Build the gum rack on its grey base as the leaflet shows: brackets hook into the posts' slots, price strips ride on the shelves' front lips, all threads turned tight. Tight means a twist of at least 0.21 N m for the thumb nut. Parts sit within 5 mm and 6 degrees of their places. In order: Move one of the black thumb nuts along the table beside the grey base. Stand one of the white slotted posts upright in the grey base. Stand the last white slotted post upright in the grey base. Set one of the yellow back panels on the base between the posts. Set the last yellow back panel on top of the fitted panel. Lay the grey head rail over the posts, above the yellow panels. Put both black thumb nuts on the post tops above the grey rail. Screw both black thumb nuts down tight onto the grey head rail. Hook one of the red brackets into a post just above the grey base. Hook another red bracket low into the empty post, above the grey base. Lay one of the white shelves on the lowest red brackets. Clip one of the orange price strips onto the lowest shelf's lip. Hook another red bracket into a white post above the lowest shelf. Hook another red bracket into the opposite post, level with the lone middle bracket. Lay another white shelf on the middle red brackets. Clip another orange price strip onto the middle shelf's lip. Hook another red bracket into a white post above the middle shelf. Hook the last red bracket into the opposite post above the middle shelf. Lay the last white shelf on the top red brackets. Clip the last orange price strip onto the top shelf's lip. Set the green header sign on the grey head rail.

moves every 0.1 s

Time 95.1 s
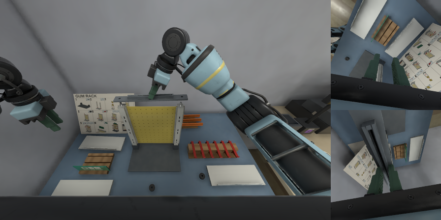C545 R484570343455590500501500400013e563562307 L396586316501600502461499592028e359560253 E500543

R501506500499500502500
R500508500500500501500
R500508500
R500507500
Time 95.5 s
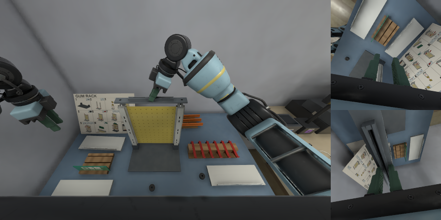C545 R485573343454589500501500400013e564565306 L396586316501600502461499592028e359560253 E500543

R500507500
R500509499
R500514499
R500517500
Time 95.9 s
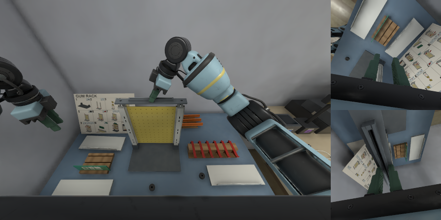C544 R484574343453588501500501400013e565566307 L396586316501600502461499592028e359561254 E500543

R500520501
R500521501
hold
hold
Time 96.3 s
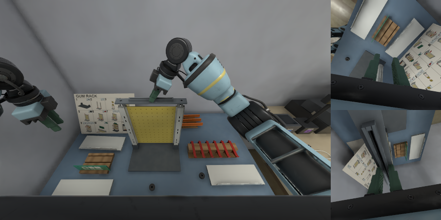C544 R484574344452588501501501400013e565567307 L396587316501600502461499592028e359561254 E500543

hold
R500517501
R500513501
R500508500499500498500
R500503500500500499500
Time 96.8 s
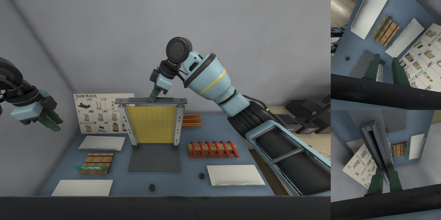C544 R485574343452588500501501400013e565567306 L396586315501600502461499592028e359561254 E500543

R500497500
R500492500500500500500
R500488499
R500490499
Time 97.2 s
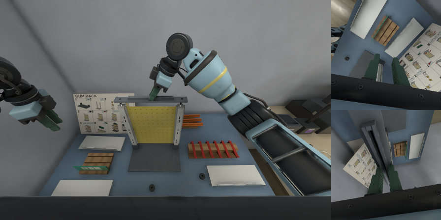C545 R485571343452588501501501400013e565565306 L396586315501600502461499592028e359560253 E500543

R500495500
hold
R500500500
hold
hold
